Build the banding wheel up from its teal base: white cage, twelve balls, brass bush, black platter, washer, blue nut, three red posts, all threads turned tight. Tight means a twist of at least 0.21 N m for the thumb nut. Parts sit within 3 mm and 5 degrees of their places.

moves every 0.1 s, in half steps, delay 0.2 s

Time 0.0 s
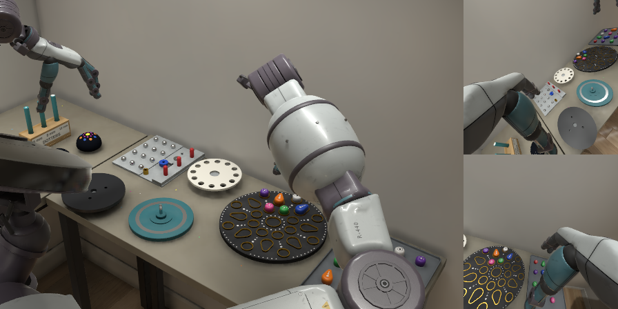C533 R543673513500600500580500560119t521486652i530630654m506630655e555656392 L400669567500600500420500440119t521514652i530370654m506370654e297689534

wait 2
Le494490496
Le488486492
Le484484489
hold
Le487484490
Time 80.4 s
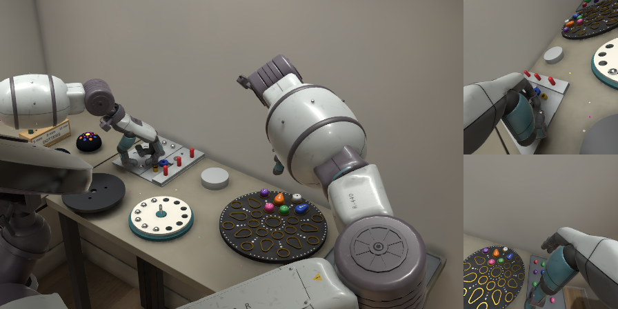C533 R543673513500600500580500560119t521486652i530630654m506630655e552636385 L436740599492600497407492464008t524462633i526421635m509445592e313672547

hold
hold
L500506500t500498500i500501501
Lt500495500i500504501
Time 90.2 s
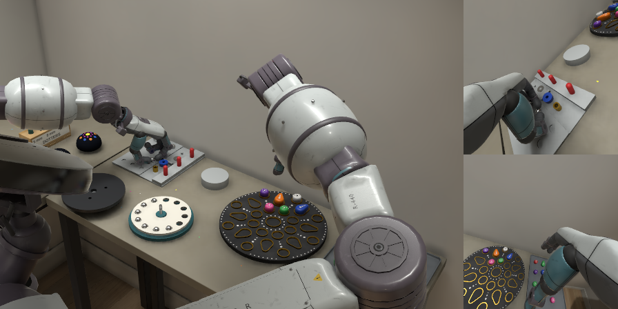C533 R543673513500600500580500560119t521486652i530630654m506630655e552636385 L444742608501600501416502445001t524457634i527425635m508446593e317668550

Lt500499500i500502500m500500496
L500498500m500500496
L500494500
L500490500
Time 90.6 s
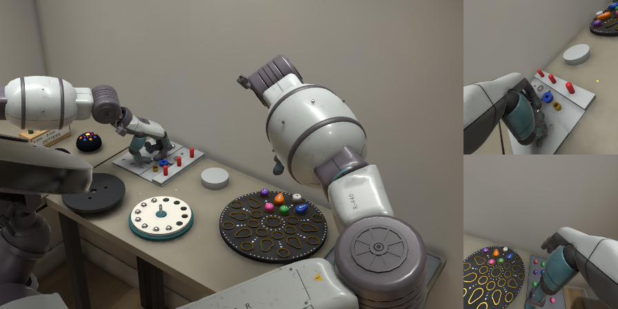C533 R543673513500600500580500560119t521486652i530630654m506630655e552636385 L444743608501600501416502445001t524458632i527427634m509446588e317668550

L500486500i500502500
L500478500
L501468497t500498499
L504452489498506501500
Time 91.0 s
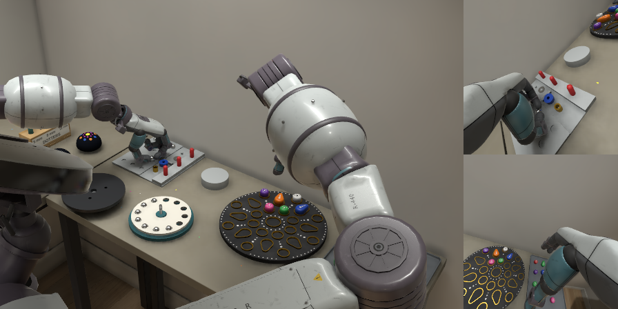C533 R543673513500600500580500560119t521486652i530630654m506630655e552636385 L443740608501600501416502445001t524458633i527427635m509446586e317668550

L509440475497512503500
L519454442498514505500
L527478412498516505500
Re502500499 L533494399498518505500i500502499e506500504
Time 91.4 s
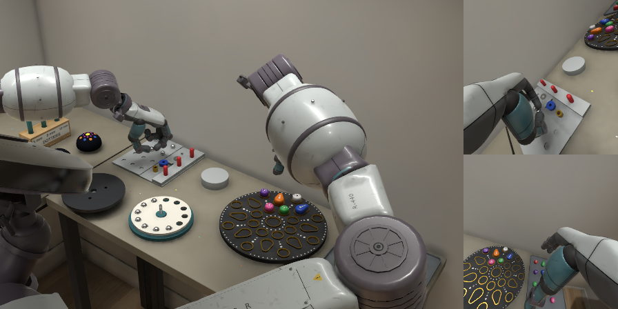C533 R543673513500600500580500560119t521486652i530630654m506630655e552636385 L445729604500600501413500450001t524458633i527427635m509446586e316667549

L532500397496518506500m500499499
L533504390496518506500t501497500i501503499
L533500394498518505500m500499498
L530500402495516504500t501497499i501504498m500500497
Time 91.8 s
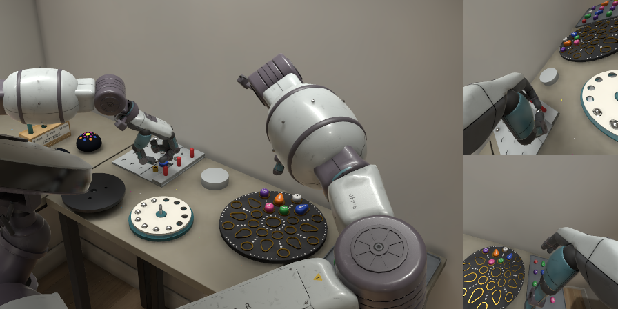C533 R543673513500600500580500560119t521486652i530630654m506630655e552636385 L451728582496600499408496462001t524458633i527427635m509446585e317666550

L527502412495514504500t500497499
L522508430496510502500m500500498
L516514447m500500498
L509518470498502501500
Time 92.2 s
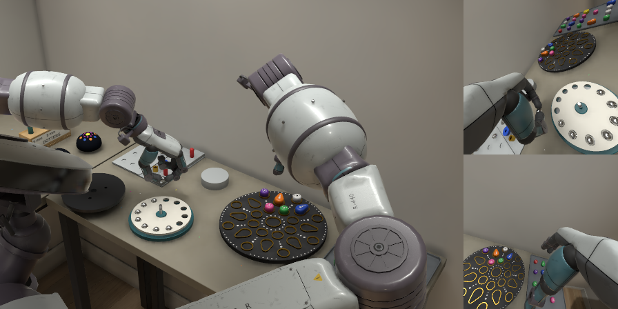C533 R543673513500600500580500560119t521486652i530630654m506630655e552636385 L457728564492600499405492471000t525457633i527427636m509445583e322662552

L504520489t500498499i500503498m500499500
L501514497i500503499m500500502
Lm500500503
Lm500501503
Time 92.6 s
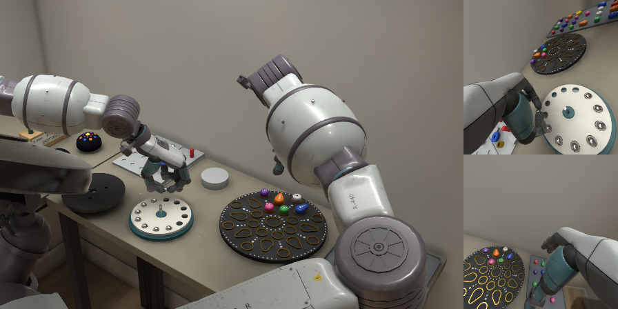C533 R543673513500600500580500560119t521486652i530630654m506630655e552636385 L459732556492600498404491474001t524457633i527427635m509445581e325659554

hold
L500500500
L497508499
L497516497
L497520499499500498500
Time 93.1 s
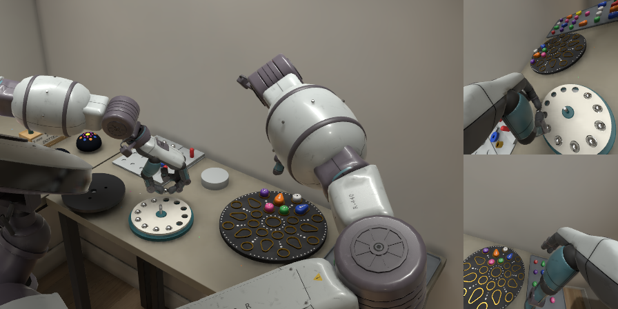C533 R543673513500600500580500560119t521486652i530630654m506630655e552636385 L459732556492600498404492474000t524457633i527427636m509446584e325660554

L499520498
L499514498
L500508500t500499500i500502499
L500504500i500501500
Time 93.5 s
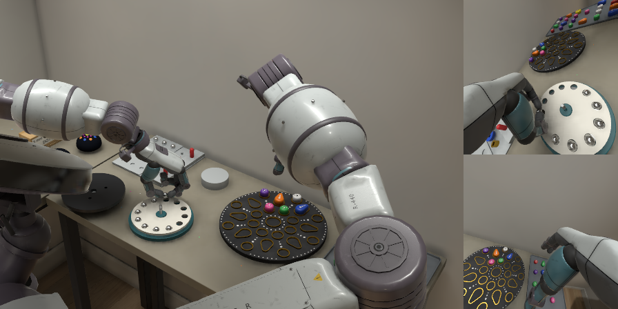C533 R543673513500600500580500560119t521486652i530630654m506630655e552636385 L459736556493600498404492474000t524457633i527427636m509446584e325661554

Lt500501500i500499500
hold
Lt500501500i500499500
Lt500502500i500497500m500500501
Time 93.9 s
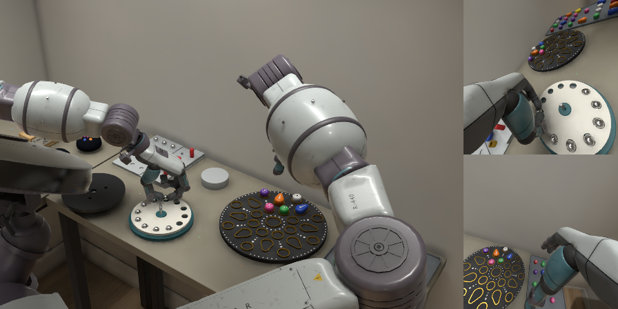C533 R543673513500600500580500560119t521486652i530630654m506630655e552636385 L459737556493600498404492474001t524458633i527427636m509446584e325661554

Lt500505500i499494500m500500504
Lt500504500i499495499m500500506
Lm500500506
Lm500500504
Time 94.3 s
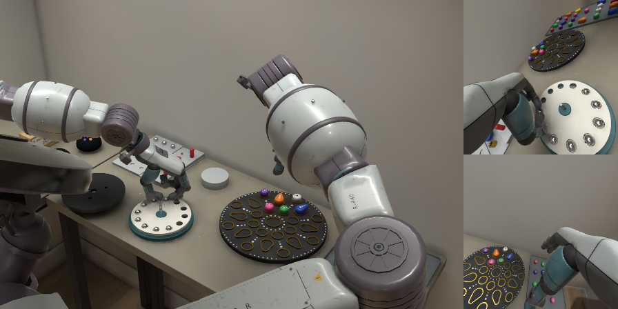C533 R543673513500600500580500560119t521486652i530630654m506630655e552636385 L459737556493600498404492474004t524460633i527424636m509446586e325661554

L500498500m500500503
L500488500
L499476503
L497466519
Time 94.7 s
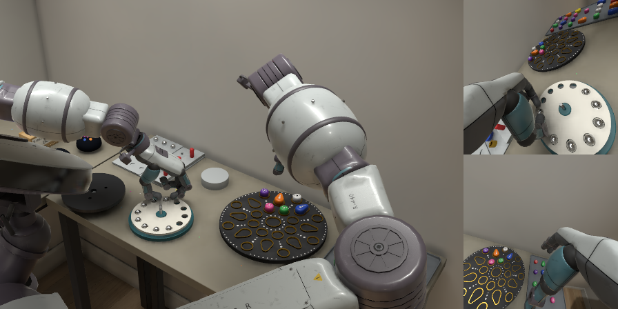C533 R543673513500600500580500560119t521486652i530630654m506630655e552636385 L459737556493600498404492474009t524463633i526421635m509446592e325661554

L494462542500502500500
L491476571500504500500
L488492592500506500500
L486502604
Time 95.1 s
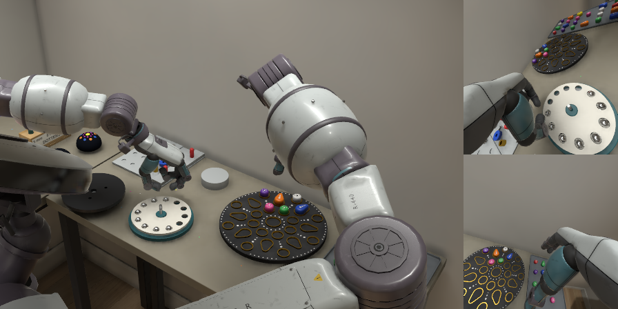C533 R543673513500600501580500560119t521486652i530630654m506630655e552636385 L458731560493600498404492474009t524463633i526421635m509446593e323661553

L486504604500504500500e509502505
L486502604502506499500
L486502604503506501500
L488502603503504501500
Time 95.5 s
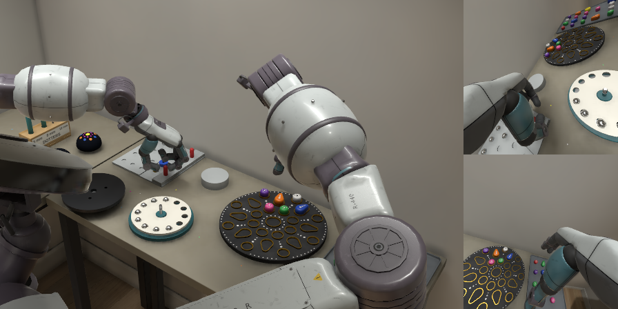C533 R543673513500600501580500560119t521486652i530630654m506630655e552636385 L455730581493600497403492478009t524463633i526421635m509446593e324661553

L487504601502504499500
L488504594502504499500
L489506585
L491516565501502502500
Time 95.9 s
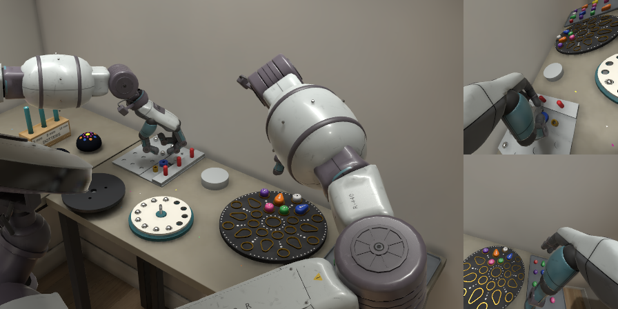C533 R543673513500600501580500560119t521486652i530630654m506630655e552636385 L452731604493600498402493482009t524463633i526421635m509446593e329658555

L494526542
L498526520502500499500
L499522507
hold
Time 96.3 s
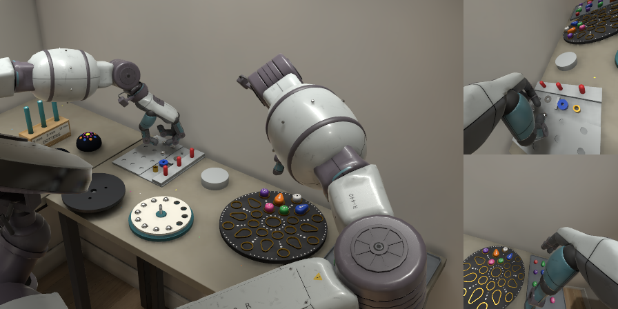C533 R543673513500600500580500560119t521486652i530630654m506630655e552636385 L450734618492600498402492484009t524463633i526421635m509446593e336656558

L500504500
hold
hold
L502508495
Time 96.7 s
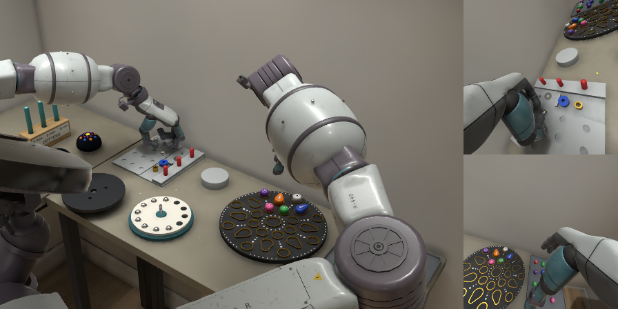C533 R543673513500600500580500560119t521486652i530630654m506630655e552636385 L450737619493600499402493484009t524463633i526421635m509446593e336657558

L502516490
L501522491501500502500
L500522496
L501516497
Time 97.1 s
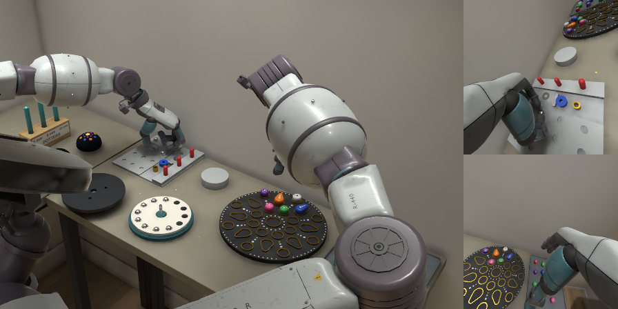C533 R543673513500600500580500560119t521486652i530630654m506630655e552636385 L450739618493600499402493484009t524463633i526421635m509446593e336657558

L500510500
L500506500
hold
Li500500501
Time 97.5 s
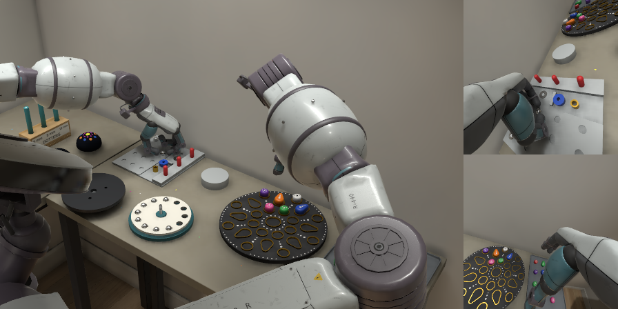C533 R543673513500600500580500560119t521486652i530630654m506630655e552636385 L450742618492600499402492484009t524463633i526421635m509446593e337658558

Lt500498500i500501501
Lt500495500i500504501
hold
Lt500496500i500504501
Lt500497500i500504500
hold
L498504501t500501499i500501499
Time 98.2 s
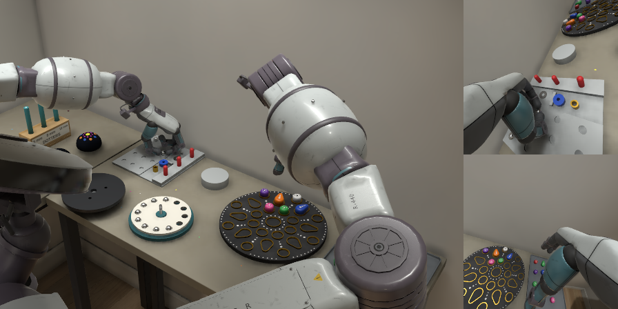C533 R543673513500600500580500560119t521486652i530630654m506630655e552636385 L450742618492600499402492484002t524458633i527425635m509446593e337658558

Lt500499499i500502499m500500497
Lt500499498m500501496
L498500501t501497499i501503500
L498498501m500500496
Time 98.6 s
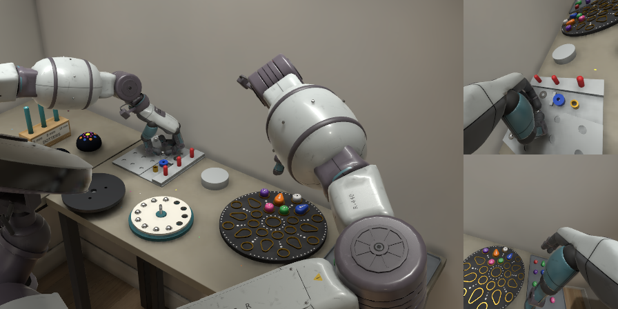C533 R543673513500600500580500560119t521486652i530630654m506630655e552636385 L450742618492600499402492484001t524458633i527427635m509446593e337658558

L500494500m500500496
L500488500t500497499i500504498m500500496
L500478500m500500496
L501468497m500500496
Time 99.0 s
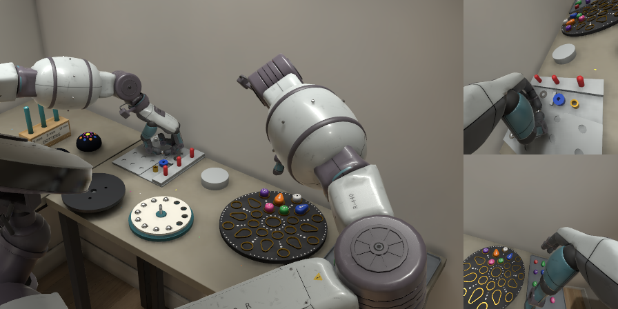C533 R543673513500600500580500560119t521486652i530630654m506630655e552636385 L450742618492600499402492484000t525457633i527427636m509446587e337658558

L503450488e489496496
L505438472m500499498e482496493
L511454441e476498491
L520478411e475506491
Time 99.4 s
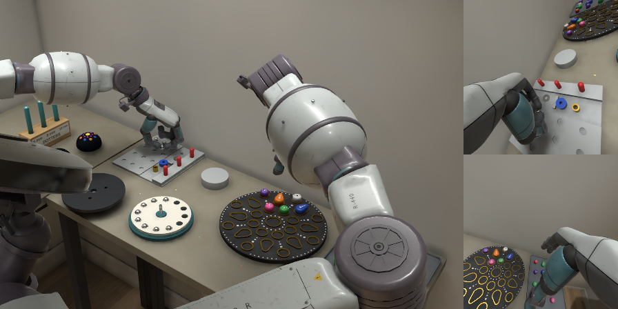C533 R543673513500600500580500560119t521486652i530630654m506630655e552636385 L450735617492600499402492484000t524457633i527427636m509446582e335657557

L524494398
L523500396498502501500
L522502395
L523500396
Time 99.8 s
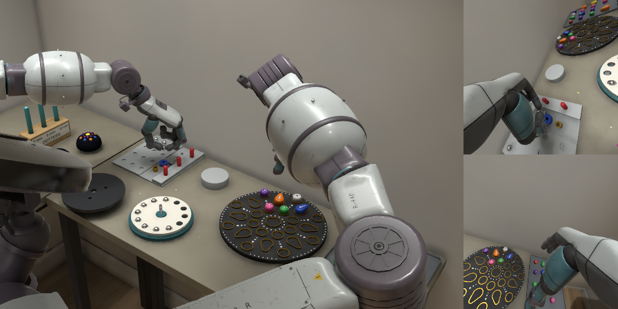C533 R543673513500600501580500560119t521486652i530630654m506630655e552635385 L454728600492600500402492484001t524457633i527427636m509445581e329657555

L523500396
L524500394
L524502394
L523502396e515492504
